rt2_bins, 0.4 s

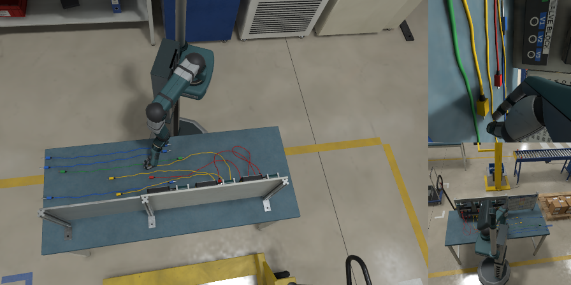R -115 -447 910, -65 -31 -69, 42 -91 0, 0, tips 15 36 124, 16 57 125, 6 44 75. Base. Camera 219 -981 2802, 2 38 -92, 97 21 11

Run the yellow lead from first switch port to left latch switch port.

0 147 134 128 128 128 137 231 128 125 128 127 131 128 128 128 128 128 128 128
